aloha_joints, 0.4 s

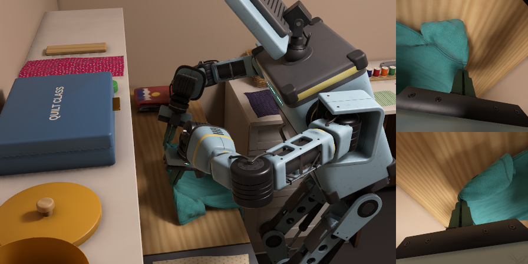R joints 84 40 -61 120 58 -88 -13, 493 -123 124, 35 25 -90, -93 16 -32, 2. L joints 115 36 -98 116 68 -67 3, 495 82 115, 33 -23 -91, 94 17 30, 2. Torso joints 419. Base. Camera 601 1244 990, -13 -85 -52, -99 16 -1
[2.009, 0.630, -1.714, 2.033, 1.178, -1.168, 0.057, 0.02, 1.472, 0.695, -1.060, 2.102, 1.020, -1.529, -0.230, 0.02, 0.419, 0.000, 0.000, 0.000]

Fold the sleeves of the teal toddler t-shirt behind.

[1.974, 0.564, -1.748, 1.872, 1.147, -1.130, 0.037, 0.00, 1.467, 0.631, -1.098, 1.947, 0.940, -1.489, -0.261, 0.02, 0.419, 0.000, 0.000, 0.000]
